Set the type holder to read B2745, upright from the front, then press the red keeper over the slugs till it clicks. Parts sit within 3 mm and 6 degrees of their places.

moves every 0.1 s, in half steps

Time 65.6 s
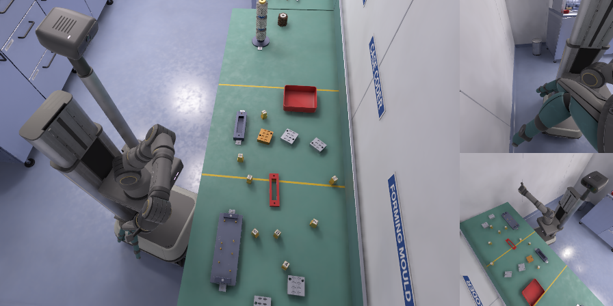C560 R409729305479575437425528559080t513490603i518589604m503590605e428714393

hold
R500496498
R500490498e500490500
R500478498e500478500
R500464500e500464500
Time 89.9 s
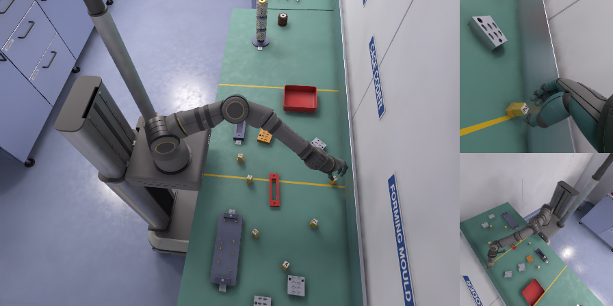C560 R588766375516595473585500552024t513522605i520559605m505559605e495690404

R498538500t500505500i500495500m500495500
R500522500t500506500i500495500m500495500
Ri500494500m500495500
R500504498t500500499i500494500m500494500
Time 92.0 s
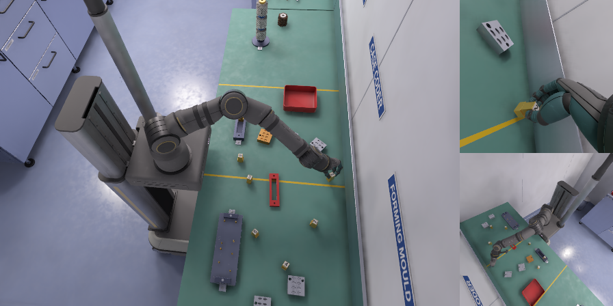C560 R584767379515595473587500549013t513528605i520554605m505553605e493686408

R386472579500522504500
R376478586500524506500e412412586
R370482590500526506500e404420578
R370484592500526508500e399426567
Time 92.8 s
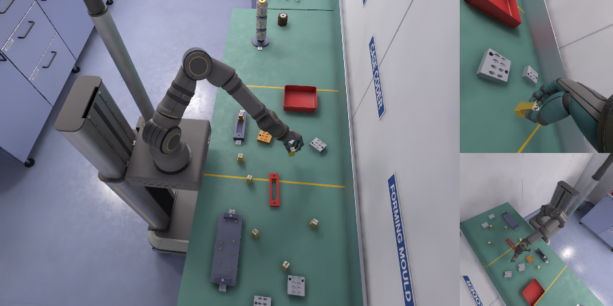C560 R549761404505595471596504527013t513528605i520554605m505553605e465661428

R374486594500526508500
R376484594500526506500
R377482597500526506500
R375486598500526506500
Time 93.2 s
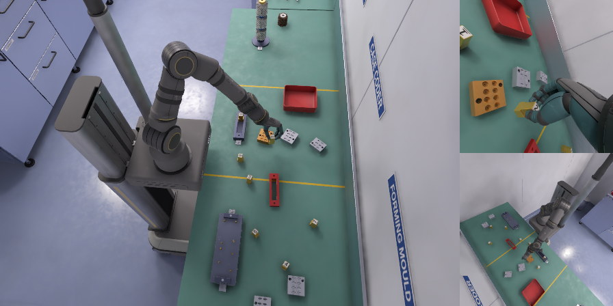C560 R528758421497596471599507512013t513528605i520554605m505553605e455650419

R377488599500526506500
R377490599500526506500
R381494599502526506500
R392502591502524506500
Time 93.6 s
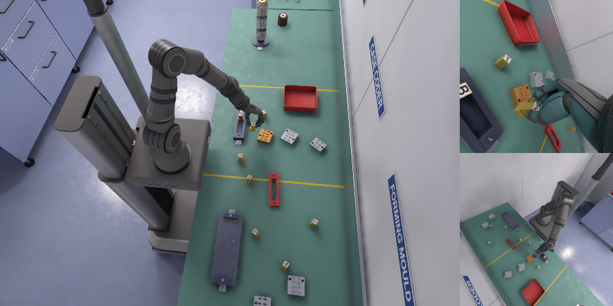C560 R511757434491595471600509500013t513528605i520554605m505553605e448647419

R406510582502520506500
R431520559500516504500
R454528540
R475524521500506502500
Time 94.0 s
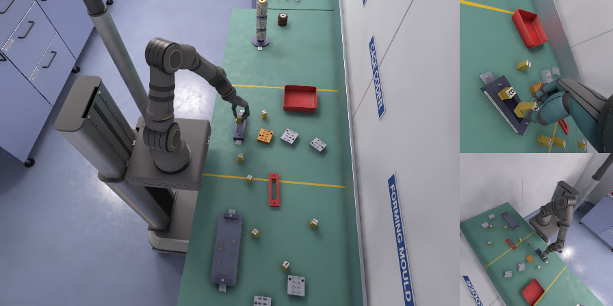C560 R496759447486595473599511489013t513528605i520554605m505553605e446649423

hold
hold
hold
Rt502515495i498492497m500493497
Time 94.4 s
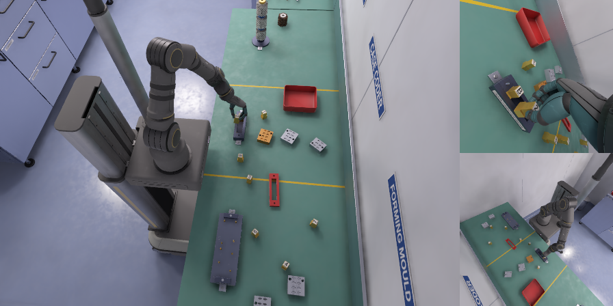C560 R494761448485595473599512488013t513528605i520554605m505553605e446650425

hold
hold
hold
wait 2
R502496496
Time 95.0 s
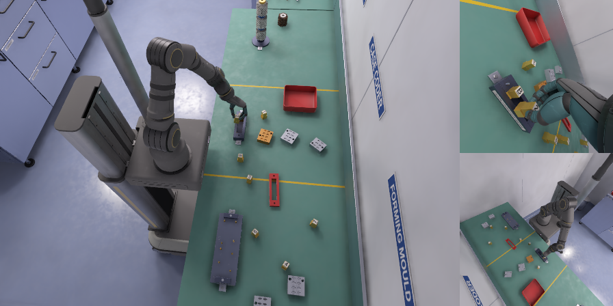C560 R494761449485595473599512488013t513528605i520554605m505553605e446650425

hold
hold
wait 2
R502500500
R506502504
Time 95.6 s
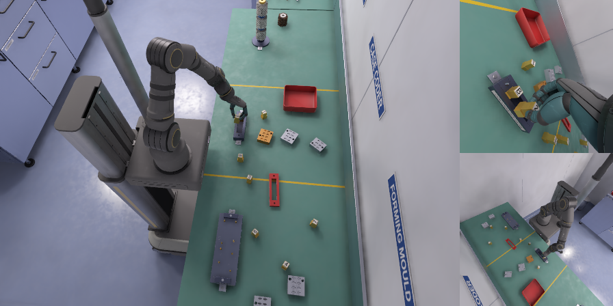C560 R495761448485595473599512488013t513528605i520554605m505553605e446650425

R508504506498498500500
R510506508
R512506509
R512506509498498500500
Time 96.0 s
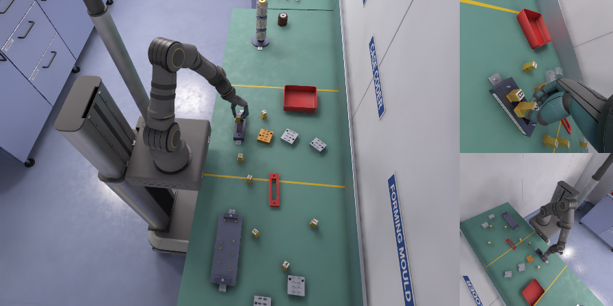C560 R496762450485595472599512489013t513528605i520554605m505553605e447651426

R512504509
R512504509498498500500
R510508504
R510510500t500515495
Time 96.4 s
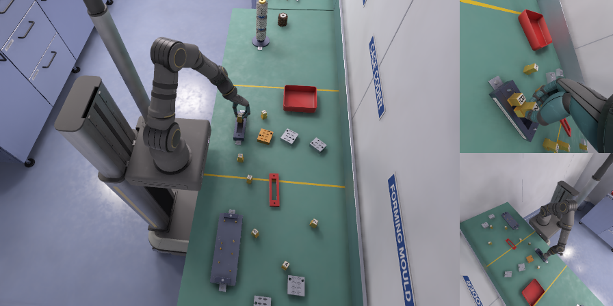C560 R498763451486595471599512489013t513528605i520554605m505553605e448652428

R510510498
R510510496
R508512496500500498500
R504512498500500492500
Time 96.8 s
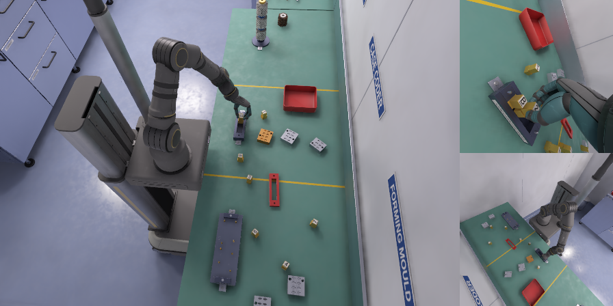C560 R499765451486595471599511489013t512528605i520553605m505553605e448654430

R498512498501500486500
R494512500501500484500
R492512500501500482500
R494512502503500484500
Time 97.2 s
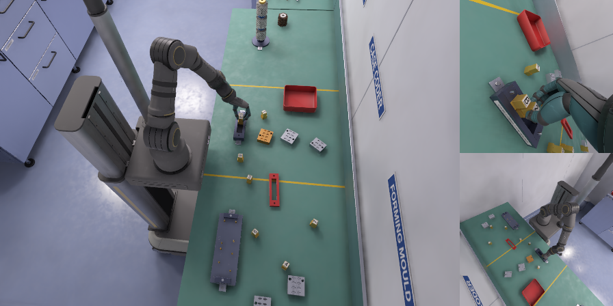C560 R498767451494596471599503489013t512528605i520553605m505553605e446655433

R496512504503500488500
R498510504
R500506502
hold
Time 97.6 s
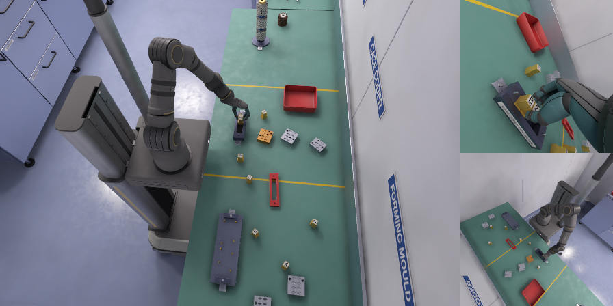C560 R498769452498596472599499489013t512528605i520553605m505553605e444657435

hold
hold
Rt502511497i500495499m500495498
Rt500503499i500498499m500498499
Rt500499500i500501500m500501500
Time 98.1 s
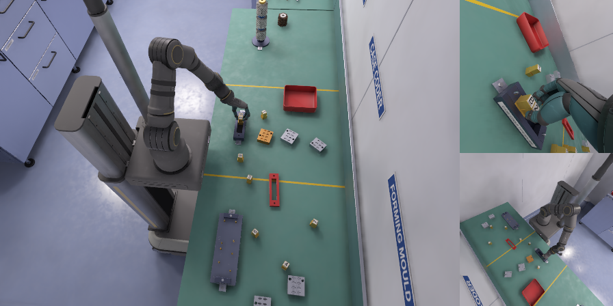C560 R498769452498596472599499489014t512527605i520554605m505554605e444657435

Rt500499500m500501500
Rt500498500i500502500m500502500
R500500498t500498500i500503500m500502500
Rt500493500i500505500m500505500
Rt500495500m500503500
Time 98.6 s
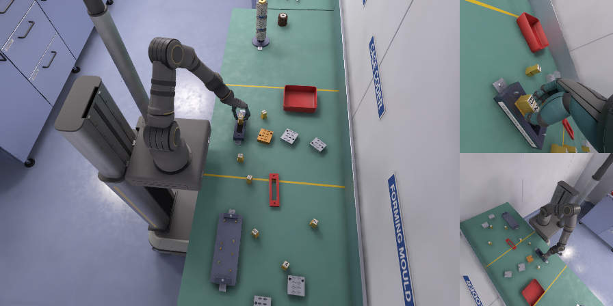C560 R498769452498596472599499489020t512524605i520557605m505557605e444657435

Rt501496500i500501500
hold
R502494498t501497500i500501500m500502500
R502476498t500496500i500504500m500504500
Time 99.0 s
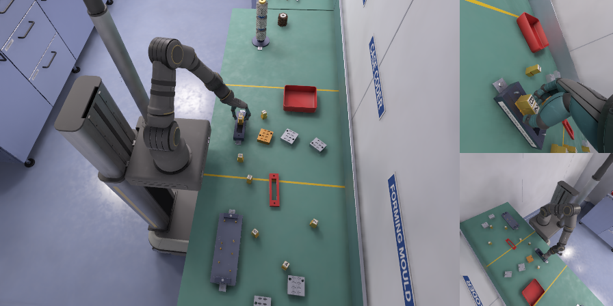C560 R498769452498596472599499489029t513519605i520560605m505560605e444657435

R506458494502502500500
R527444475506506500500
R550440454510510498500
R577444429516514497500
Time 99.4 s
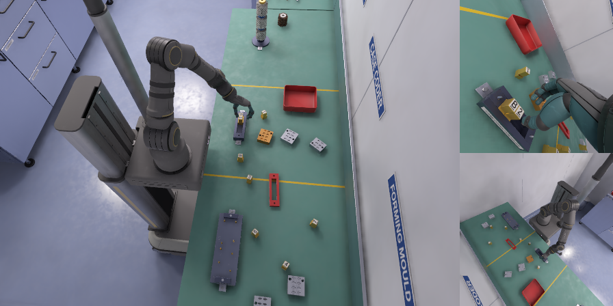C560 R502761449497597475599499486034t512516605i520563605m505563605e444652429

R594450410520518497500
R601454398524520495500
R603460391526522495500
R601464387526520493500
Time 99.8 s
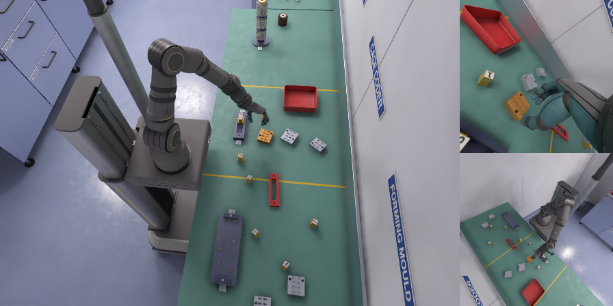C560 R517754434497599488597500476034t512516605i520563605m505563605e448648420

R599466382526520491500
R598468378529520489500
R594472376529520489500
R590476372531520489500
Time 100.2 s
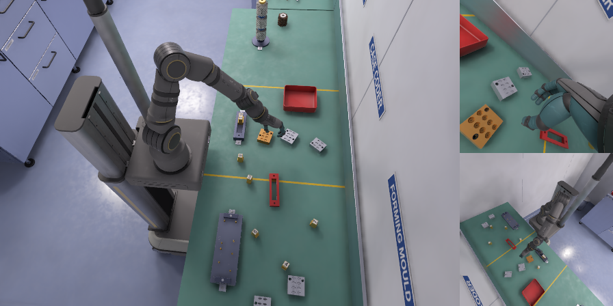C560 R532750417501600503594500466034t512516605i520563605m505563605e453646413

R586478370531520487500
R582480368531518485500
R578484365531518483500
R574486361531516483500
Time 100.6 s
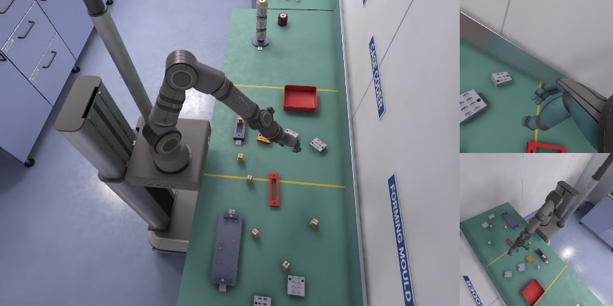C560 R545747398509598519590500457034t512516605i520563605m505563605e460646406

R569490357533516483500
R563494353533516481500
R555498348535516480500
R547504346535514478500
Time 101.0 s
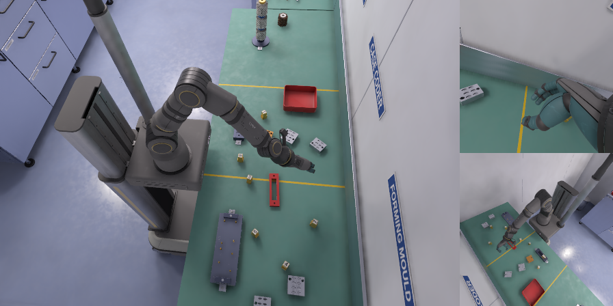C560 R555746376520592534586500450034t512516605i520563605m505563605e468649392

R539508346535512478500
R531514345535510478500
R521520345535510478500
R509528344535508476500
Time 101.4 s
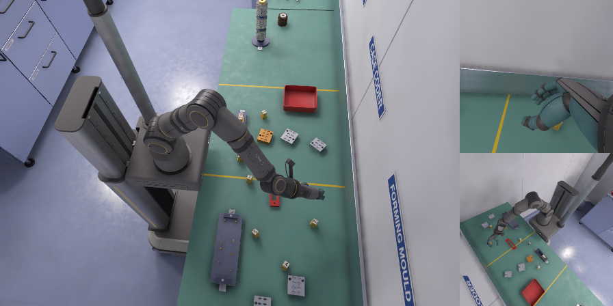C560 R561748353532581549583500445034t512516605i520563605m505563605e477657379

R497536346535506476500
R487544349535504474500
R477550357535500476500
R468554374531500477500
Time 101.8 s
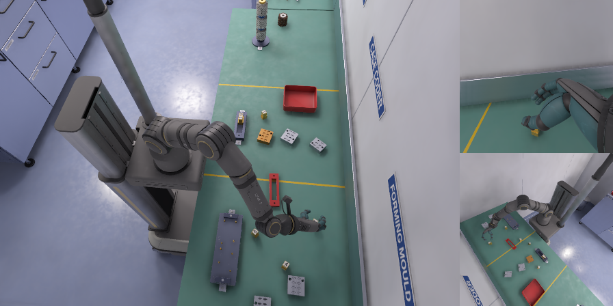C560 R559755331543565563583500444034t512516605i520563605m505563605e482671363

R463554394527498481500
R467550424519498487500
R474544449512498491500
R485530473
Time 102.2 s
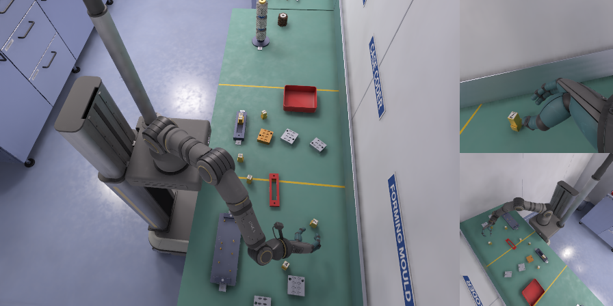C560 R555761320546556569583500445034t512516605i520563605m505563605e480685350

hold
hold
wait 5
R500500502
hold
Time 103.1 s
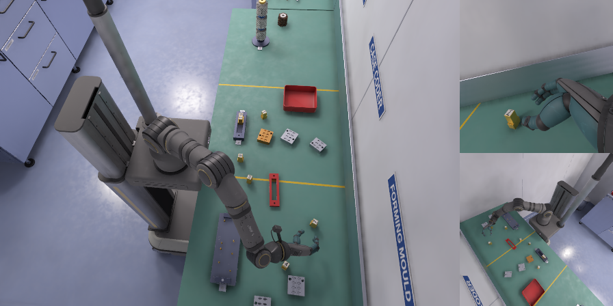C560 R554763318546555570583500445034t512516605i520563605m505563605e480688349

hold
hold
R502500504
R513502521
R528506543
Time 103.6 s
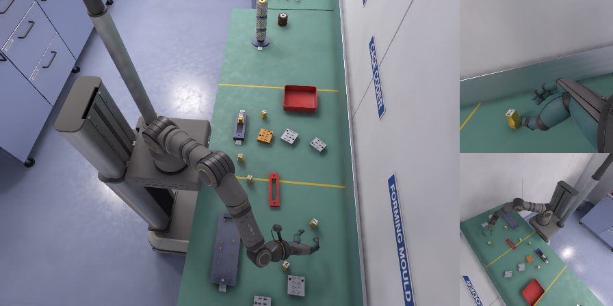C560 R555763320546555570583500445034t512516605i520563605m505563605e480687349

R539514560
R543522566502500500500t500505500i500498500m500497500
R537532558t500507500i500495500m500495500
R528536545m500495500
